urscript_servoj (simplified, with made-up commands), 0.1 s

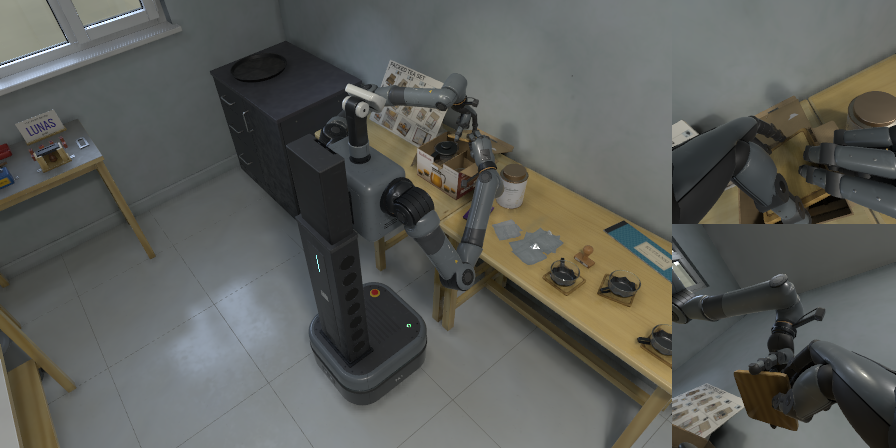R joints 7 30 -8 126 114 -28 -63, 536 -33 1000, 50 83 -24, 12 20 97, 5, tips 17 35 124, 25 58 125, 6 55 125, -14 42 57. L joints 81 46 -56 109 75 -99 88, 550 11 994, -27 -13 -95, -94 -18 30, 66, tips 16 9 123, 29 -102 124, 6 -44 64, -14 -42 57. Torso joints 533. Base. Camera -653 -1007 2055, 36 63 -69, 80 -58 -11
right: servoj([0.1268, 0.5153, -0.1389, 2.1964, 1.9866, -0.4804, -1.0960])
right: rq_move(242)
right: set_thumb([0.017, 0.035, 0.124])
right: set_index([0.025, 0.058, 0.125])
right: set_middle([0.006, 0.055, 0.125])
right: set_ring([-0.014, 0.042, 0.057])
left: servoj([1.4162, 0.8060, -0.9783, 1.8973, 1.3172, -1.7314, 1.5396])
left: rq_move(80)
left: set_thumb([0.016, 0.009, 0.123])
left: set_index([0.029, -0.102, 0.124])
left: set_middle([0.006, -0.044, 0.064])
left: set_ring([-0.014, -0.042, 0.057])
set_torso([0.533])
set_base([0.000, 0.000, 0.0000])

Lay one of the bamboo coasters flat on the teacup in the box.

right: servoj([0.1277, 0.5137, -0.1396, 2.1955, 1.9864, -0.4813, -1.0985])
right: rq_move(235)
right: set_thumb([0.017, 0.033, 0.123])
right: set_index([0.025, 0.060, 0.124])
right: set_middle([0.006, 0.056, 0.124])
right: set_ring([-0.013, 0.042, 0.057])
left: servoj([1.4141, 0.8052, -0.9785, 1.8990, 1.3176, -1.7303, 1.5407])
left: rq_move(121)
left: set_thumb([0.017, -0.005, 0.126])
left: set_index([0.027, -0.084, 0.127])
left: set_middle([0.006, -0.045, 0.063])
left: set_ring([-0.013, -0.042, 0.057])
set_base([0.000, 0.000, -0.0001])
